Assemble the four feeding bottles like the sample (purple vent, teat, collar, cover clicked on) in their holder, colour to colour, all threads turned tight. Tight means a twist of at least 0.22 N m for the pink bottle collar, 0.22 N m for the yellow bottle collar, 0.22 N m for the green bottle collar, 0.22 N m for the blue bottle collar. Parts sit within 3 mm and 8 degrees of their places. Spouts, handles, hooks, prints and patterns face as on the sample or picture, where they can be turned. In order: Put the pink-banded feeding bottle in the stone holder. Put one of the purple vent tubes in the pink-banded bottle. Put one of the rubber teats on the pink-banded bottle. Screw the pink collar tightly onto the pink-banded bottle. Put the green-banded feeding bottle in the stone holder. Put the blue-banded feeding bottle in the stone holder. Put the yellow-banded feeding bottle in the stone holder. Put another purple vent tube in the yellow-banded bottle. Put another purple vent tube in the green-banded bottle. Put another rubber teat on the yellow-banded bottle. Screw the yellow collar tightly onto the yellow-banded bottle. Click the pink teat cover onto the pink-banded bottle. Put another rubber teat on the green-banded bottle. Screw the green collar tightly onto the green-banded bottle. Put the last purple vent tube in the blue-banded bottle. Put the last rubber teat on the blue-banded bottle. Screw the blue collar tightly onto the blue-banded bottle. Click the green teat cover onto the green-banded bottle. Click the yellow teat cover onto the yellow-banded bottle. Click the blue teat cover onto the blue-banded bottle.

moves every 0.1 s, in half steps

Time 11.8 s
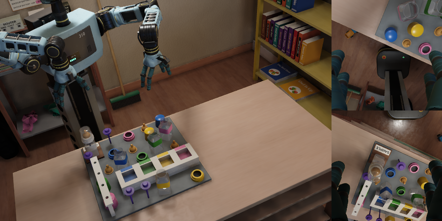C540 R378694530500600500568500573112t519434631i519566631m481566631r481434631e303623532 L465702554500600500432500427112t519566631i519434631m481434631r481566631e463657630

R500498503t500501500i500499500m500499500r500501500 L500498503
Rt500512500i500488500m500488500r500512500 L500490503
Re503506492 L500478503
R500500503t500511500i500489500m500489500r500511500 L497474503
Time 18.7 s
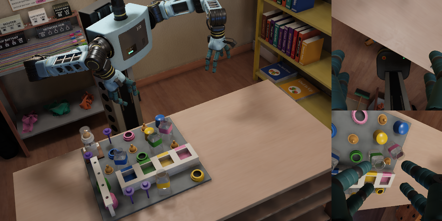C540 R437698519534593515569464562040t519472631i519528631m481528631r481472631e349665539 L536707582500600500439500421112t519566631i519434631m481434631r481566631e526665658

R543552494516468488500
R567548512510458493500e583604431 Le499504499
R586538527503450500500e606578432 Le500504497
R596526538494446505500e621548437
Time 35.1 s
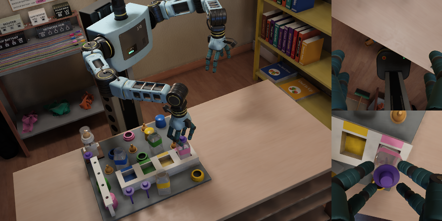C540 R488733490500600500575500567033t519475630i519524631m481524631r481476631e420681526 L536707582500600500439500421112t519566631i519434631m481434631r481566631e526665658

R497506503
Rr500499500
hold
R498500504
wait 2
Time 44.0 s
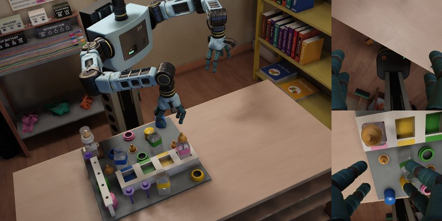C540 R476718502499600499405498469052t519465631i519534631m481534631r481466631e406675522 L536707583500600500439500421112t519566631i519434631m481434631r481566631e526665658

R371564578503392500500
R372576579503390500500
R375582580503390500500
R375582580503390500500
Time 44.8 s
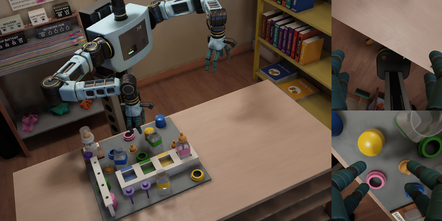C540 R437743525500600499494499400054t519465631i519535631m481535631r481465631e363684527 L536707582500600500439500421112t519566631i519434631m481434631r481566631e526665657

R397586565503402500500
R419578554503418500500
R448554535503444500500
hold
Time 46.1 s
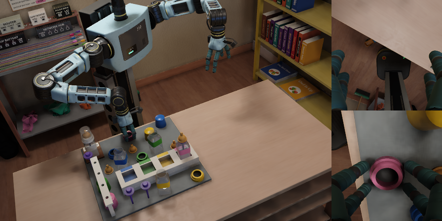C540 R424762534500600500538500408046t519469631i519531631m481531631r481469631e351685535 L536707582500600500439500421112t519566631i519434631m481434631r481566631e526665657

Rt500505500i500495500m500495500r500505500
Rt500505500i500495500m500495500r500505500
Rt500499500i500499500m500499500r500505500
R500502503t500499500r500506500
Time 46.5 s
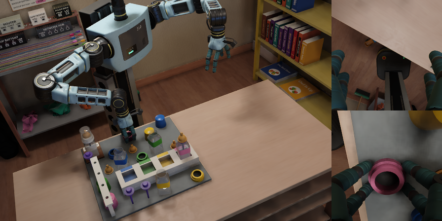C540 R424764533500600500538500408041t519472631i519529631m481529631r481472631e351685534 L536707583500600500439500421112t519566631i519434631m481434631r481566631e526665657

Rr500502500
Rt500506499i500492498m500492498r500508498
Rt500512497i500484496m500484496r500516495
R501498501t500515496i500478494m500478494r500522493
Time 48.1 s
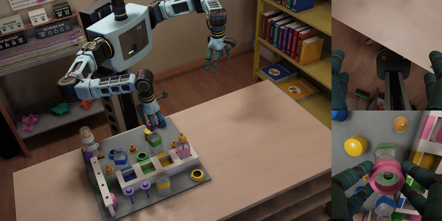C540 R461726508499600501557501418036t519474630i519527631m481527631r481474631e383680521 L536707582500600500439500421112t519566631i519434631m481434631r481566631e526665658

R641438411499480499500
R638444414497482497500
R622462423497482497500
R600482438496486498500
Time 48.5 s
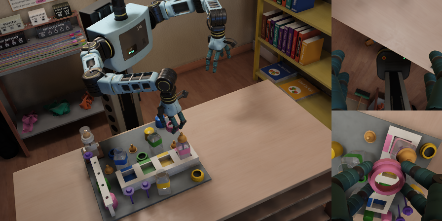C540 R482719494499600501565501424036t519474630i519527631m481527631r481474631e409676523 L536707582500600500439500421112t519566631i519434631m481434631r481566631e526665658

R564494461
hold
R512498495496498498500
hold
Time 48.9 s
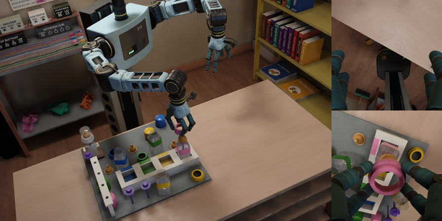C540 R488718490499600500567500426036t519474630i519527631m481527631r481474631e421675527 L536707583500600500439500421112t519566631i519434631m481434631r481566631e526665658

hold
hold
R500500503
hold
R497510503500492500500
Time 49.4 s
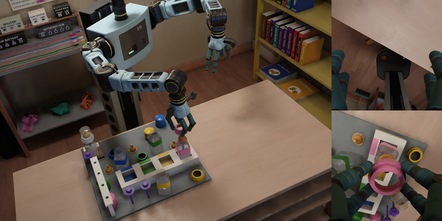C540 R488719490500600500567500426036t519474630i519527631m481527631r481474631e421675527 L536707582500600500439500421112t519566631i519434631m481434631r481566631e526665658

R497528503500480500500
R497546503500468500500
R497556503499462499500
R499558501499464499500
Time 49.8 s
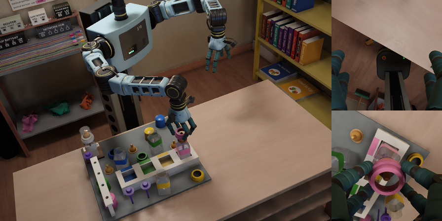C540 R488726490500600499578500438036t519474630i519527631m481527631r481474631e420678526 L536707582500600500439500421112t519566631i519434631m481434631r481566631e526665658

R497552503499474499500
R498542504500484500500
R498532504
R498522504
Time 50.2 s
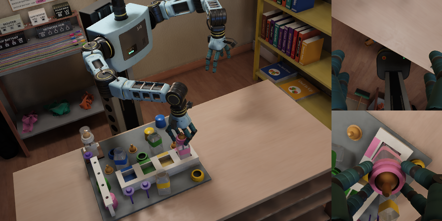C540 R488732490500600499584500445036t519474630i519527631m481526631r481474631e419681525 L536707582500600500439500421112t519566631i519434631m481434631r481566631e526665658

hold
hold
hold
hold
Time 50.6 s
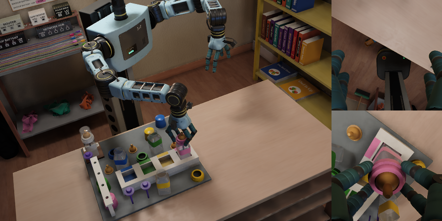C540 R488733490500600499584499446036t519474630i519527631m481526631r481474631e419682525 L536707583500600500439500421112t519566631i519434631m481434631r481566631e526665658

R499504501500548500500
R499504501500598500500
R500506503500638500500
R500506503500654500500
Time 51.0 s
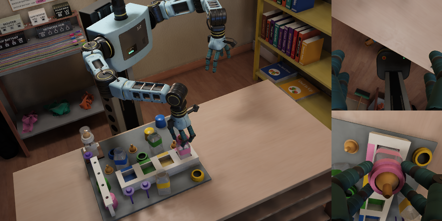C540 R488733490500600499549499413036t519474630i519527631m481526631r481474631e419682525 L536707583500600500439500421112t519566631i519434631m481434631r481566631e526665658

R499506501500660500500
R499504501500662500500
R499504501500662500500
R499506501500664500500
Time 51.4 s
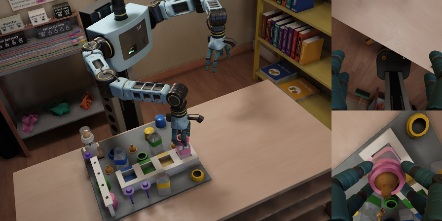C540 R488733490500600500465499406036t519474630i519527631m481526631r481474631e420682526 L536707583500600500439500421112t519566631i519434631m481434631r481566631e526665658

R499506501500664500500
R497506503500664500500e507498502
R497506503500664500500
R499504501500664500500
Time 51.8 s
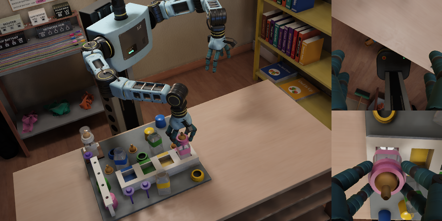C540 R488733490500600500405500467036t519474630i519527631m481526631r481474631e420682526 L536707583500600500439500421112t519566631i519434631m481434631r481566631e526665658

R499504501500664500500
R499506501500664500500i501480494m501481494r501519495
R497506503501662501500
R497506503501662501500
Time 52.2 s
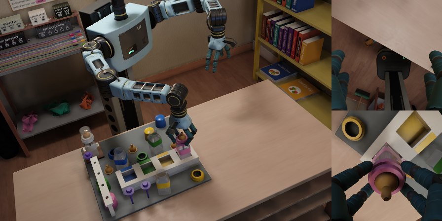C540 R488733490500600500414500552036t519474630i519527631m481526631r481474631e420682526 L536707583500600500439500421112t519566631i519434631m481434631r481566631e526665658

R497506503500664500500
R499504501500664500500
R499504501500664500500
R499506501500664500500
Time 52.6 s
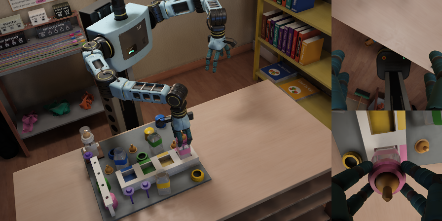C540 R488733490500600500485500599036t519474630i519527631m481526631r481474631e420682526 L536707583500600500439500421112t519566631i519434631m481434631r481566631e526665658

R497506503500664500500
R497506503500664500500
R497506503501664499500
R499506501501662499500
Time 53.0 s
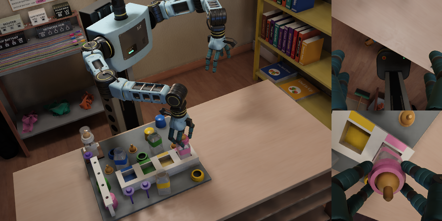C540 R488733490501600500567500575036t519474630i519527631m481526631r481474631e419682525 L536707583500600500439500421112t519566631i519434631m481434631r481566631e526664658

R499506501501662499500e505496503
R500506503501658499500
R500504503500638500500
R499504501500608500500t499509498i501485496m501486496r501515496
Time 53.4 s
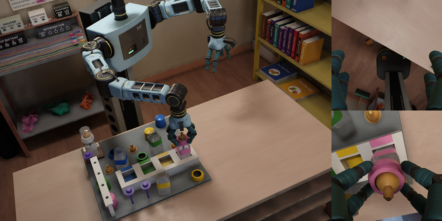C540 R488734490501600499600499503036t519474630i519527631m481526631r481474631e419681525 L536707583500600500439500421112t519566631i519434631m481434631r481566631e526665658

R499502501500568500500t500503499i500495499m500495499r500505499
R499500501500532500500t500499500i500501500m500501500r500499500
R497498503500490500500t500497500i500503500m500503500r500497500
R498498504500454500500t500496500i500505500m500505500r500495500
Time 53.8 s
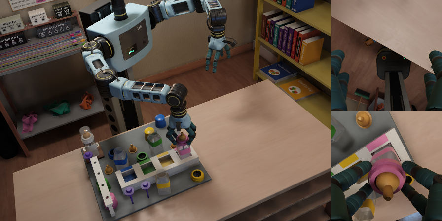C540 R488734490500600499599500488041t519472630i519529631m481529631r481472631e419681525 L536707583500600500439500421112t519566631i519434631m481434631r481566631e526665658

R498500504500414500500t500496500m500504500
R500498503500382500500
R497498503500362500500r500498500
R497498503500354500500
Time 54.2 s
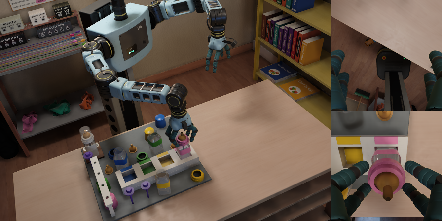C540 R488734490501600500588499548047t519469630i519532631m481532631r481468631e419681525 L536707582500600500439500421112t519566631i519434631m481434631r481566631e526664658

R497498503500350500500t500499500
R500498503500348500500m500501500r500499500
R500498503500348500500
R500498503500348500500
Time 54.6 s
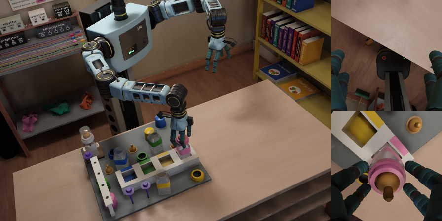C540 R488734490500600501525499597048t519468630i519532631m481532631r481468631e419682525 L536707582500600500439500421112t519566631i519434631m481434631r481566631e526664658

R498498504500348500500
R498498504500348500500
R498498504500348500500
R498498504500348500500
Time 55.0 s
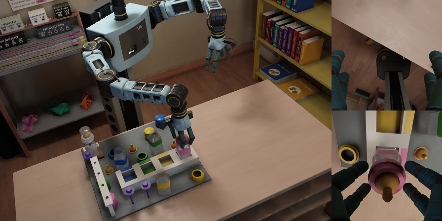C540 R488734490500600501446499584048t519468630i519532631m481532631r481468631e420682526 L536707582500600500439500421112t519566631i519434631m481434631r481566631e526664658

R498498504499348499500
R497498503499350499500
R497498503499350499500
R499498501500348500500
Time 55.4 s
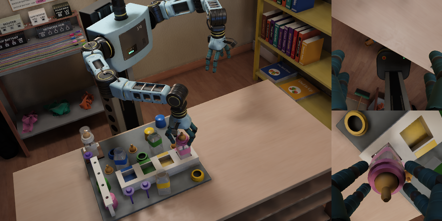C540 R488734490500600500402500518048t519468630i519532631m481532631r481468631e420682526 L536707582500600500439500421112t519566631i519434631m481434631r481566631e526664658

R500498503500348500500
R500500503500348500500
R498500504500348500500
R497498503500348500500
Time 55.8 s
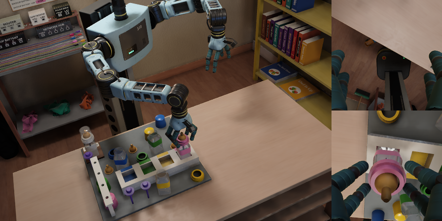C540 R488734490499600500420499440048t519468630i519532631m481532631r481468631e420682526 L536707582500600500439500421112t519566631i519434631m481434631r481566631e526664658

R497498503500348500500
R497498503500348500500
R498498504500348500500
R498498504500350500500
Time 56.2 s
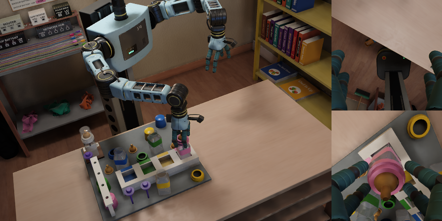C540 R488734490499600499490499401048t519468630i519532631m481532631r481468631e420682526 L536707582500600500439500421112t519566631i519434631m481434631r481566631e526664658

R498498504501350499500
R500498503501352499500
R500498503500370500500
R499498501500394500500t500504500i500495500m500495500r500505500
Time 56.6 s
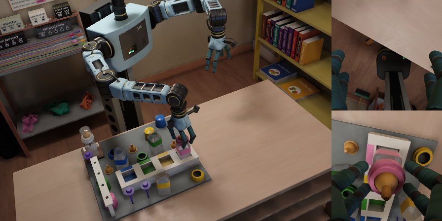C540 R488734490500600499562500421048t519468630i519532631m481532631r481468631e419682525 L536707582500600500439500421112t519566631i519434631m481434631r481566631e526664658

R497498503500430500500
R497498503500460500500t500504500
Rt500504500i500495500m500496500r500505500
Ri500500501m500496500r500499500
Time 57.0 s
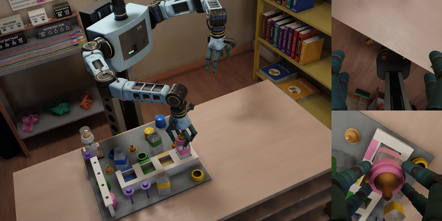C540 R488733490500600500578500438040t519472630i519528631m481528631r481471631e419682525 L536707583500600500439500421112t519566631i519434631m481434631r481566631e526664658

Rt500501501i500497500m500497500r500503500
Rt500505499i500489498m500490498r500511498
Rt499511497i500481494m500482495r500519495
Rt499513496i500480494m500481494r500521494
R498500504500508500500
R498500504500548500500t500511497
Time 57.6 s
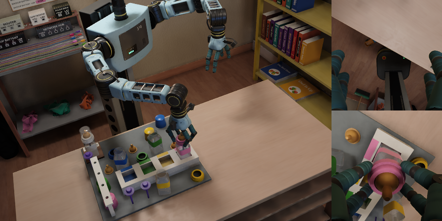C540 R488734490500600500578500438036t519474630i519526631m481526631r481473631e419682525 L536707582500600500439500421112t519566631i519434631m481434631r481566631e526664658

R498500504500594500500r500519494
R500500503500632500500
R500500503500650500500
R500500503500656500500
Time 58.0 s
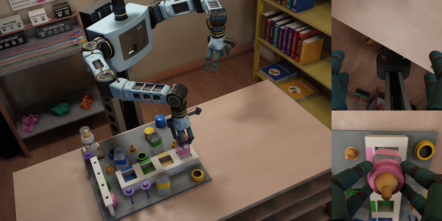C540 R488734490500600500531500405036t519474630i519526631m481526630r481473631e419682526 L536707583500600500439500421112t519566631i519434631m481434631r481566631e526664658

R498502504500658500500e508496503
R498502504500658500500
R497500503497658500500
R499500501497660500500
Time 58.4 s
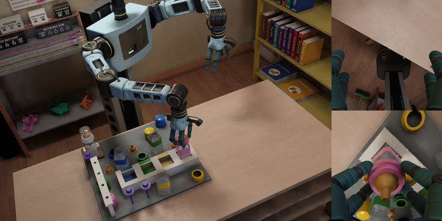C540 R488734490499600500448500414036t519474630i519526631m481526630r481473631e420682526 L536707583500600500439500421112t519566631i519434631m481434631r481566631e526664658

R499500501500660500500
R500500503500660500500
R500500503500660500500
R500500503500658500500
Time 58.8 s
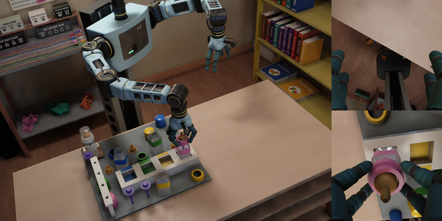C540 R488734490499600500401499484036t519474630i519526631m481526630r481473631e420682526 L536707583500600500439500421112t519566631i519434631m481434631r481566631e526664658

R499500501500658500500
R499500501500660500500
R499500501499660501500
R499502501499660501500
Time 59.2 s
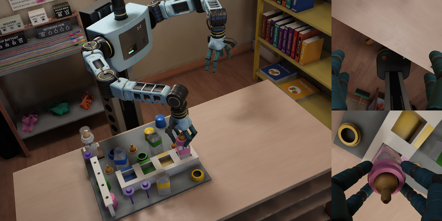C540 R488734490499600501424499565036t519474630i519526631m481526630r481473631e420682526 L536707583500600500439500421112t519566631i519434631m481434631r481566631e526664658

R500502503499660501500
R500502503499660499500
R499500501499658499500
R497500503500658500500
